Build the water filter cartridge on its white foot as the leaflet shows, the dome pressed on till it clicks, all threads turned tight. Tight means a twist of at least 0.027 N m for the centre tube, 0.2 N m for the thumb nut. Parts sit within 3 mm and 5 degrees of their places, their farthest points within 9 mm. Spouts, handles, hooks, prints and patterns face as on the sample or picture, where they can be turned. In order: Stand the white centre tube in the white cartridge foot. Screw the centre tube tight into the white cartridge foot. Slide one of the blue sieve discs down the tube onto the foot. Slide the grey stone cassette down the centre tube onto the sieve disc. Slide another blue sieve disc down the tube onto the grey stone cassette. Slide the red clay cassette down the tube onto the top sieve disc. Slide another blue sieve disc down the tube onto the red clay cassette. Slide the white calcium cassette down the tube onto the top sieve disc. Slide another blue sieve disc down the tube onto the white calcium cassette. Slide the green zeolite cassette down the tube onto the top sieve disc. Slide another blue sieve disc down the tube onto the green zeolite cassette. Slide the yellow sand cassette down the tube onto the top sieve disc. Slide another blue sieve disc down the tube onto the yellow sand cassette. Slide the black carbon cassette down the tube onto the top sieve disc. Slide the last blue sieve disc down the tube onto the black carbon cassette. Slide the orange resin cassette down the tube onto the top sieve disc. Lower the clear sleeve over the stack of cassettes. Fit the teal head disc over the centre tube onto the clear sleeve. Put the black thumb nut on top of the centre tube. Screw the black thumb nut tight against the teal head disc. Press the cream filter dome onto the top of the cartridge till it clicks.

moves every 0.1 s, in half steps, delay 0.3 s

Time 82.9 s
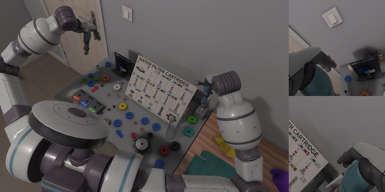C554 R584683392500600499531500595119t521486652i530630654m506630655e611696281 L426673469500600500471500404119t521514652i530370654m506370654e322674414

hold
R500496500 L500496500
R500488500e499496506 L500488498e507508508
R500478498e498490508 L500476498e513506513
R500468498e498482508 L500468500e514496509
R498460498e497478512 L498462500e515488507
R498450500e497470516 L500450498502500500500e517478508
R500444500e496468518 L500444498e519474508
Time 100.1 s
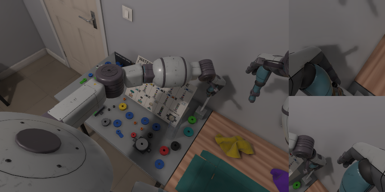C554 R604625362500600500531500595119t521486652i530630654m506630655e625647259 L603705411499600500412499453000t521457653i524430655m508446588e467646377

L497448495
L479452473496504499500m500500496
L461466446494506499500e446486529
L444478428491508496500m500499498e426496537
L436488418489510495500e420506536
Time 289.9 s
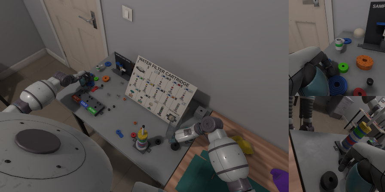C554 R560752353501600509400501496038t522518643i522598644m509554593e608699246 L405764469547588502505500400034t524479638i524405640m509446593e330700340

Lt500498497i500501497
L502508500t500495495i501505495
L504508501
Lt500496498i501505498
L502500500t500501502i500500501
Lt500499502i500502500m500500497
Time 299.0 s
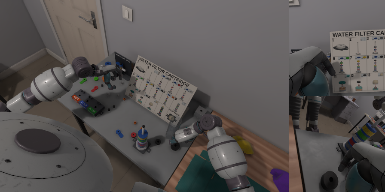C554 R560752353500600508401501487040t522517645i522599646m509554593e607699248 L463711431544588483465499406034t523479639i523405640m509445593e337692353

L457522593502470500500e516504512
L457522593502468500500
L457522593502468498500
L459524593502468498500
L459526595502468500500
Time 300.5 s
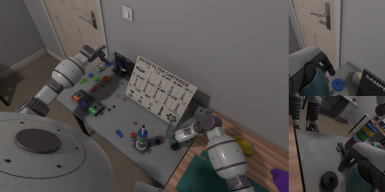C554 R560752353500600508401501487040t522517645i522599646m509554593e607700248 L433733507545586525551499414034t523479639i523405640m509445593e367698368

L501574531504484501500e561500513
L503560513
L505536505
L504516501
hold
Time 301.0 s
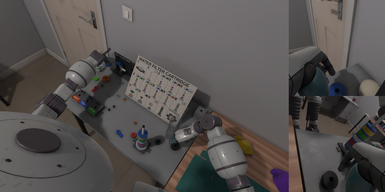C554 R560752353500600508401501487040t522517645i522599646m509554593e607699248 L431753521540585535568499426034t523479639i523405640m509445593e387698374

hold
hold
R490502498
R480508498
R478526497
R486540499
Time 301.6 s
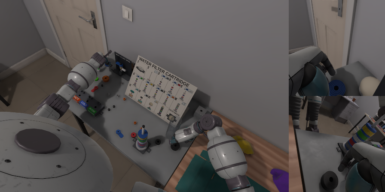C554 R560752353500600508401501487040t522517645i522599646m509554593e607699248 L432756522539585536568500427034t523479639i523405640m509445593e390698374

R494542499
R500532500
R500522500
R498514500
R498508500
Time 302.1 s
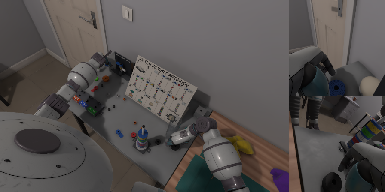C554 R556759353500600508401501487040t522517645i522599646m509554593e605703248 L432756522539585536568500427034t523479639i523405640m509445593e390699374

hold
hold
hold
R500506500t501503493i501496494
R500514500t502505491i502495492
R500516502t501505491i501496492
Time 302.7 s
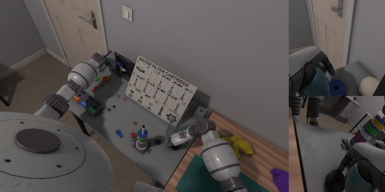C554 R556763353500600508401501487040t522517645i522599646m509554593e604704248 L432756522539585536568500427034t523479639i523405640m509445593e390698374

R502514502t501505493i501496494
Rt501504496i501496496
R500504500t500502499i500500499
Rt500500503i500499501m500500499
Rt499502503i500496501m500500496
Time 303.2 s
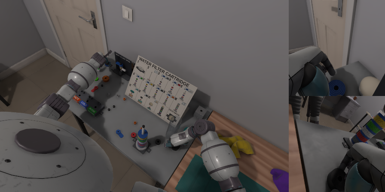C554 R556766353499600508401501487030t524524634i524593636m509554593e603705248 L432756522539585536568500427034t523479639i523405640m509445593e390698374

Rt500502502
Rt501504499i501496498m500500496
R500496500m500500496
R500488500m500500496
R498472500m500500496
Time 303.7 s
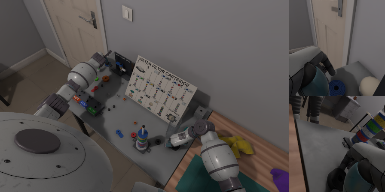C554 R556766353500600508401501487029t523524637i524592637m509554589e603705248 L432756522539585536568500427034t523479639i523405640m509445593e390698374

R495456497500502500500m500500496
R485434493500506500500t500504497i500496499m500500496
R478414489502508500500
R470404485504510501500m500501497
R467402484504512501500
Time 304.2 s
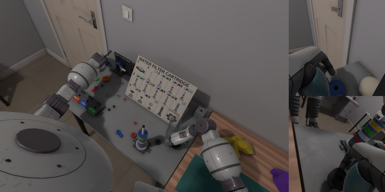C554 R556759352500600509401501488028t524524636i525592636m509554583e604703248 L432756522539585536568500427034t523479639i523405640m509445593e390698374

R460400487504514501500
R457400491502514500500
R454402494502514502500
R452404502502516502500
R448408511500518502500
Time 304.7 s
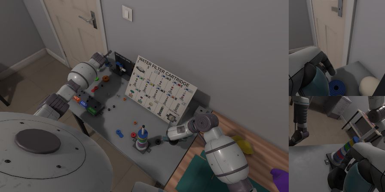C554 R546730349502599512400502500028t524525634i524592636m509555579e610695245 L432756522539585536568500427034t523479639i523405640m509445593e390698374

R443412518498518502500
R432418520493518503500
R424426520493518503500
R413438514495516503500
R408452507496514501500
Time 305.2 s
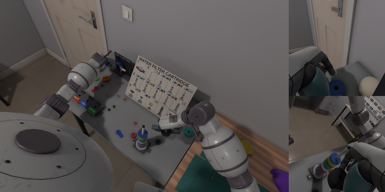C554 R533708352503599511401501515028t524525634i524592636m509555579e610694254 L432756522539585536568500427034t523479639i523405640m509445593e390698374

R412474501498512502500
R424494500502510502500
R453512500
R482520500502504500500
R498516500
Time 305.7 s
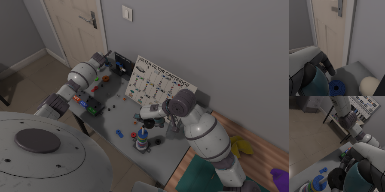C554 R510696354504600507404502528028t524525634i524592636m509555579e603696277 L432756522539585536568500427034t523479639i523405640m509445593e390698374

hold
R500500500
hold
hold
hold
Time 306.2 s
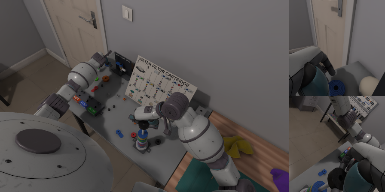C554 R506699354504600508405501531028t524525634i524592636m509555579e601699279 L432756522539585536568500427034t523479639i523405640m509445593e390698374

R502508498502500500500
R502516498
R500522498502500500500
R500524500
R500528500498500500500
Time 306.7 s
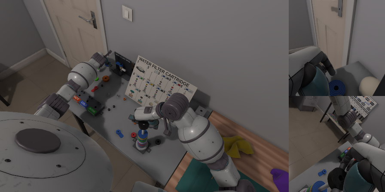C554 R506700354503600509405501531028t524525634i524592636m509555579e601700278 L432756522539585536568500427034t523479639i523405640m509445593e390698374

R500528500494500501500
R502520500487500503500
R502514502480500506500
R500512502476498509500
R500514502474498509500
